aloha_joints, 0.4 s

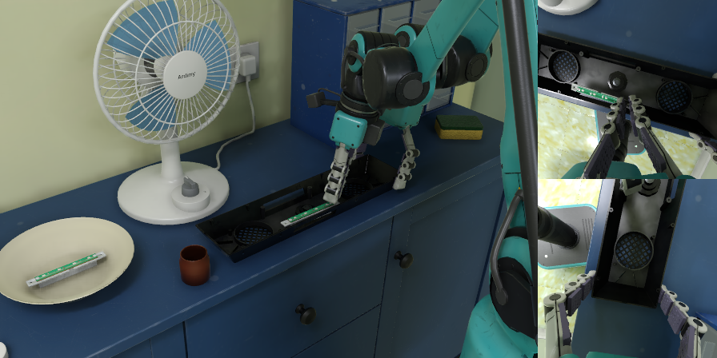R joints 26 28 157 14 91 -97, 406 -289 23, 8 23 -97, 95 -32 0, 100. L joints -44 31 142 -10 86 52, 425 -142 53, 16 7 -98, 15 -99 -5, 8. Torso joints 114. Camera 37 644 599, 48 -71 -52, -83 -56 0
[-0.766, 0.548, 2.474, -0.168, 1.501, 0.916, 0.07, 0.446, 0.484, 2.742, 0.246, 1.596, -1.684, 0.86, 0.114]

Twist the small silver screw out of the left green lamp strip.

[-0.710, 0.501, 2.519, -0.037, 1.384, -0.086, 0.08, 0.446, 0.485, 2.741, 0.245, 1.597, -1.684, 0.82, 0.114]
